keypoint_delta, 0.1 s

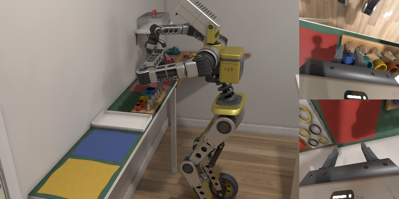R -35 682 2225, -25 96 8, -28 0 -96, 71. L 31 787 1987, 0 100 0, -29 0 -96, 33. Base. Camera 856, -2 40 92, 100 4 0

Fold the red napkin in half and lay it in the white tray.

R488513499502501494505501503 L503478516500501499500501499
